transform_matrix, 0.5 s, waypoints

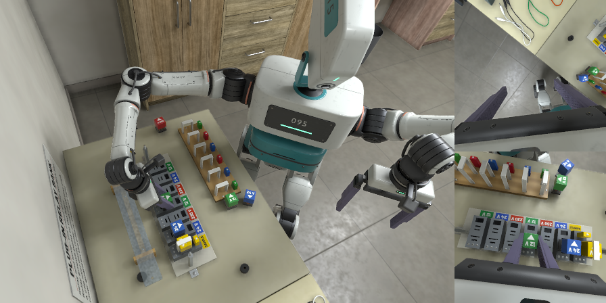R 421 -327 65, -28 29 -92, 71 70 0, 34. L 380 221 280, 0 0 -100, 0 -100 0, 128. Base. Camera 826 -85 952, -60 -10 -80, -30 95 10
right matrix: -0.643 0.713 -0.281 0.421 0.653 0.701 0.286 -0.327 0.401 0.001 -0.916 0.065; gripper: 0.034
left matrix: 1.000 0.001 0.003 0.380 0.001 -1.000 -0.002 0.221 0.003 0.002 -1.000 0.280; gripper: 0.128
base: 0.000 0.000 0.000

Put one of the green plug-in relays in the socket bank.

right matrix: -0.642 0.713 -0.281 0.421 0.655 0.701 0.281 -0.327 0.398 -0.004 -0.918 0.065; gripper: 0.049
left matrix: 1.000 0.001 0.000 0.382 0.001 -1.000 -0.001 0.220 0.000 0.001 -1.000 0.280
